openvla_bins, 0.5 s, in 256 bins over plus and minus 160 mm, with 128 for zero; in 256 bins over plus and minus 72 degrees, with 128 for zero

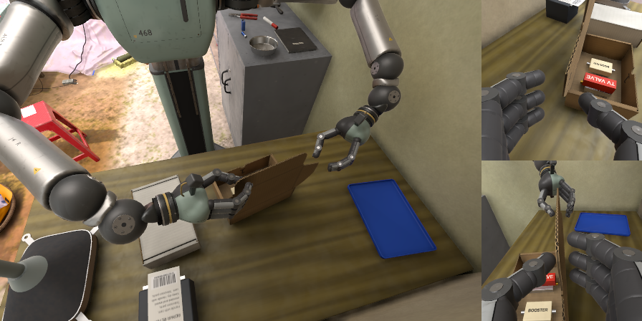R -2 59 483, 86 -20 46, 44 75 -50, 13, tips 0 -16 145, 23 15 146, 0 15 146, -23 15 146. L 243 -4 617, -68 73 7, -65 -64 42, 36, tips 0 28 145, 23 -26 147, 0 -26 146, -23 -26 147. Base. Camera 674, 2 -56 -82

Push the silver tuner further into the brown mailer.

121 117 140 79 148 113 0 128 133 128 128 123 128 128 123 128 128 123 128 128 128 128 128 128 128 72 128 128 128 128 128 128 128 128 128 128 128 128 128 128 128
